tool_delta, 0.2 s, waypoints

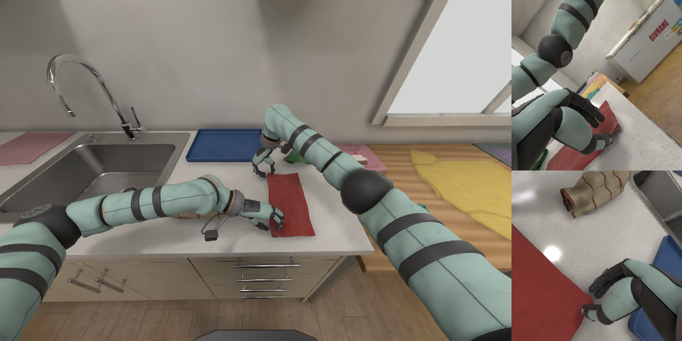R 43 425 443, 40 92 -1, -92 40 0, 20, tips 13 23 104, 17 56 105, 3 56 105. L 42 425 234, 39 92 0, -92 39 0, 19, tips 13 -24 104, 18 -55 105, 3 -55 105. Base. Head 0 35. Camera 1365, 0 68 73, 100 0 0

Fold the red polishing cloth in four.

R500499493496499500506t500496500i500504500m500504500 L500499492499500500507t500505500i500497500m500496500 B500499500
